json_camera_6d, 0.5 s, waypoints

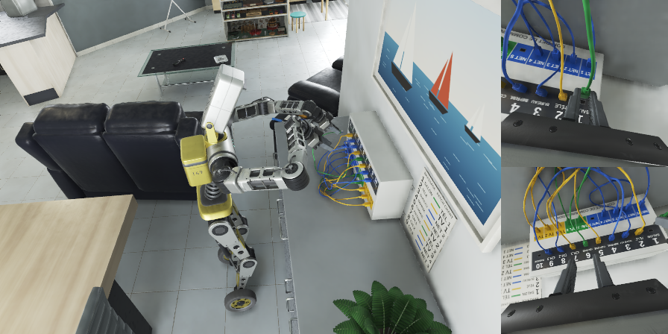R 351 -94 1415, 83 40 39, -2 -68 74, 30. L 442 -188 1635, 77 46 43, -2 -67 74, 15. Base. Camera 2114, -10 -74 -67
{"right": {"position": [0.351, -0.094, 1.415], "rotation": [-0.560, 0.618, 0.552, -0.019, -0.676, 0.737], "gripper": 0.030}, "left": {"position": [0.442, -0.188, 1.635], "rotation": [-0.634, 0.581, 0.510, -0.015, -0.669, 0.743], "gripper": 0.015}, "base": [0.000, 0.000, 0.000]}

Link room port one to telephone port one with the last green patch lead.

{"right": {"position": [0.351, -0.094, 1.415], "rotation": [-0.558, 0.618, 0.553, -0.018, -0.676, 0.737], "gripper": 0.030}, "left": {"position": [0.458, -0.195, 1.636], "rotation": [-0.639, 0.577, 0.508, -0.006, -0.665, 0.747], "gripper": 0.000}, "base": [0.000, 0.000, 0.000]}
